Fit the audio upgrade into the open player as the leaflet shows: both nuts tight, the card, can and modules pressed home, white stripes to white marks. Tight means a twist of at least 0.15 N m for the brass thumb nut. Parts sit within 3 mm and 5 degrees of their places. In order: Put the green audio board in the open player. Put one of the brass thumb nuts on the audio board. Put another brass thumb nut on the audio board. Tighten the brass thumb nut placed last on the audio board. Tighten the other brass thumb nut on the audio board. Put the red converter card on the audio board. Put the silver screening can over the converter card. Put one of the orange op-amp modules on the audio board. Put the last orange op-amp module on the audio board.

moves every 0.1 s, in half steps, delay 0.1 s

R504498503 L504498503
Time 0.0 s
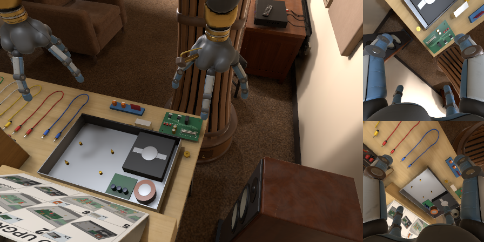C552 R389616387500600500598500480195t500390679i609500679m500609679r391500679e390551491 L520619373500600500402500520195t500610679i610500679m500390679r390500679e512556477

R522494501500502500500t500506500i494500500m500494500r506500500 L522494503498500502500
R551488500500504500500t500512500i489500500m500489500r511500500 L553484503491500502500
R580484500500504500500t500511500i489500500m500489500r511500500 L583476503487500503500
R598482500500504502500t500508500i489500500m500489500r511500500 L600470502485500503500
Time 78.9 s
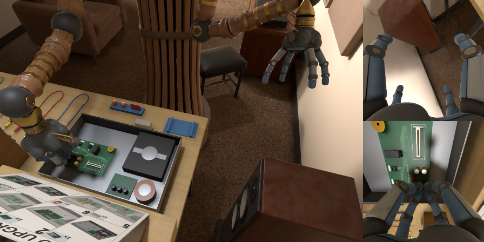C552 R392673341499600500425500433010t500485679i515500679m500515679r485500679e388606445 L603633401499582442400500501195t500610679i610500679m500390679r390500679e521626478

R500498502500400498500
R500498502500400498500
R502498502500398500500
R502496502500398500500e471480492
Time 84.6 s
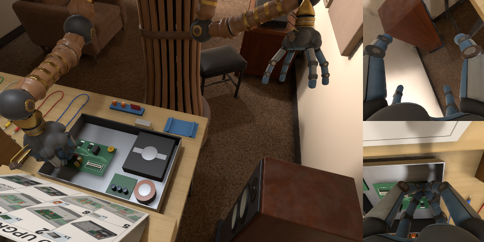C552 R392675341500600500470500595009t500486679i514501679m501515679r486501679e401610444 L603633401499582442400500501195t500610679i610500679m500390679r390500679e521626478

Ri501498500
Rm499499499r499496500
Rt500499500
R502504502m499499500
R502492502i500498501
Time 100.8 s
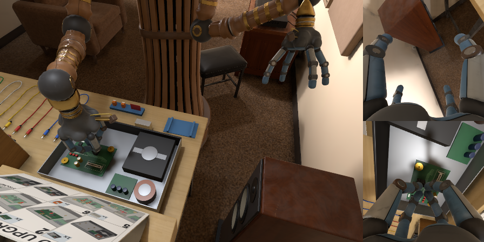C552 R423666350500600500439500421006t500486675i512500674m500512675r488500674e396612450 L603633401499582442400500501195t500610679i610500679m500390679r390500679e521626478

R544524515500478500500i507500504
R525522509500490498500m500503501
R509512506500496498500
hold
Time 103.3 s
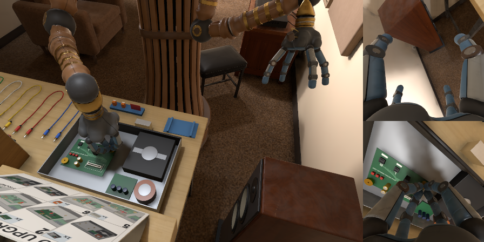C552 R432671353500600500598500478009t500486679i514500679m500514678r486500678e379601443 L603633401499582442400500501195t500610679i610500679m500390679r390500679e521626478

R500498502500396500500
R500498502500398500500e471460473
R500498502500398498500
R500496502500396498500
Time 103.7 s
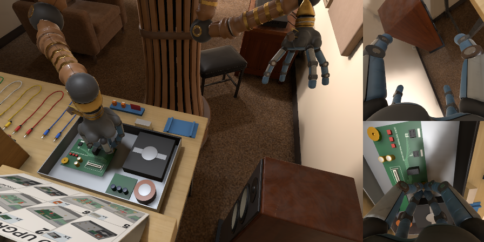C552 R432671353499600500584500554009t500486679i514500679m500514678r486500678e373593439 L603633401499582442400500501195t500610679i610500679m500390679r390500679e521626478

R500496502500396500500
R500498502500398500500
R502498502500398498500e483458476
R502502502500418498500
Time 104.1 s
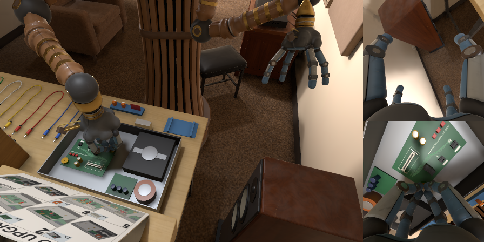C552 R432672353500600500521500598009t500486679i514500679m500514678r486500678e368585434 L603633401499582442400500501195t500610679i610500679m500390679r390500679e521626478

R500514502500458500500
R502520502
R502516502
R502512502
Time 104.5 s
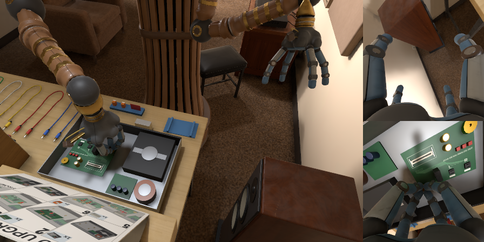C552 R432674353499600500492500600009t500486679i514500678m500514678r486500679e368584433 L603633401499582442400500501195t500610679i610500679m500390679r390500679e521626478

hold
Ri501500501m501501501
hold
Ri501500502m501501502
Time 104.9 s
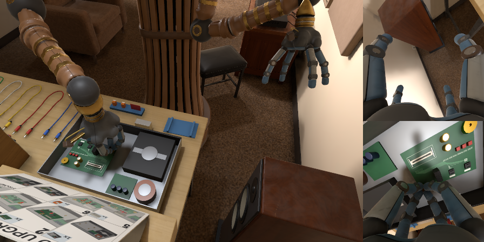C552 R432674353499600500492500600008t500486679i514500678m500514678r485500679e368584433 L603633401499582442400500501195t500610679i610500679m500390679r390500679e521626478

R502512502498520498500
R502512502498560498500i502500502
R502514502500592500500
R502514502500602500500m499502501
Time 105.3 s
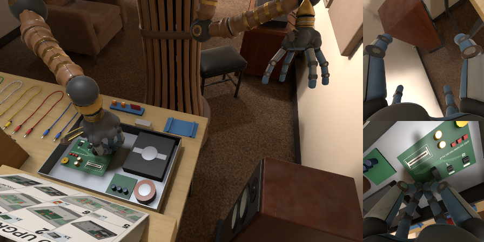C552 R432674353500600500521500598008t500486679i513499679m501513679r485500679e370588435 L603633401499582442400500501195t500610679i610500679m500390679r390500679e521626478

R502514502498604500500e524538521
R502514502498606500500i503502502
R504514503500608500500m499503502
R504514501500610500500
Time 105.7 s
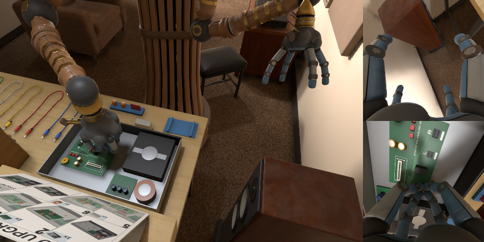C552 R431674353500600500584500554008t500486679i513499679m501513678r485500679e375596440 L603633401499582442400500501195t500610679i610500679m500390679r390500679e521626478

R504514501498610500500i504502502m498503502
R502514502498608502500i504503502e534536521
R502514502500608502500m498504502e535532518
R502512500500608502500i504504502e537532518
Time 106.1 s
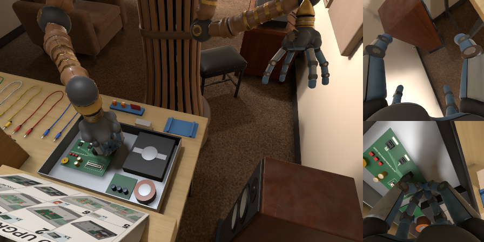C552 R432674353500600501597500476007t500486679i513499678m501512678r485500679e382603444 L603633401499582442400500501195t500610679i610500679m500390679r390500679e521626478

R502512500498610502500m498506503e539532520
R502512502498610502500e539528518
R500512502500608500500i505505503m499507503e538526516
R500512502500608500500e538524514
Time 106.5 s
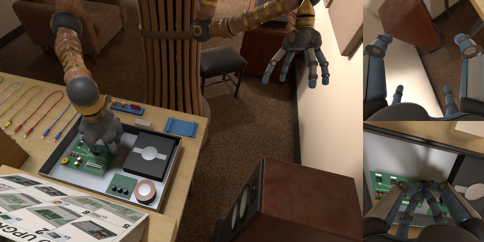C552 R432674353501600500549500413006t500486679i513499678m499512678r485500679e390609448 L603633401499582442400500501195t500610679i610500679m500390679r390500679e521626478

R500512502500610502500i506505503m500508504e538520514
R500510502500610502500m500508504e536518512
R502510502500608502500i507506504e535516509
R502510502500606502500m501509505e533514509
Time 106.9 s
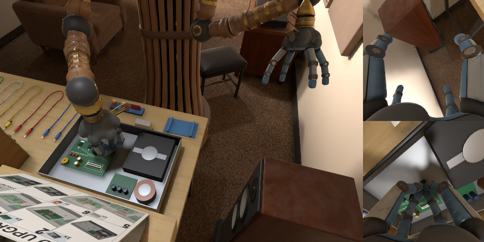C552 R432674353501600500471500404007t500486679i513499678m499512678r485500679e397613451 L603633401499582442400500501195t500610679i610500679m500390679r390500679e521626478

R499512504500604500500e533512509
R499512504500604500500i508504504m502509505r502500499e531512507
R501510504502604500500i500498500m501510505r503500499e529510506
R501510504500604500500i496496498m501511505e527510506
